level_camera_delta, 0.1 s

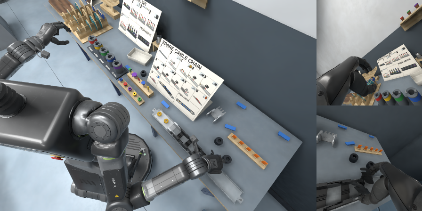R 217 758 92, 1 99 11, 100 -2 7, 74, tips 15 3 124, 24 92 126, 6 91 125, -10 40 66, -21 39 60. L -496 486 676, 30 71 64, -30 71 -64, 41, tips 15 -19 124, 24 -75 125, 6 -74 125, -10 -40 66, -22 -39 59. Base. Camera 817, -3 88 46, 100 3 0

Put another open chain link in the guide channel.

R500500501500500500501t500500500i500499500m500501500r500500500l500500499 L500500500500500500501t500500500m500499500r500500499l500500500 B500500500
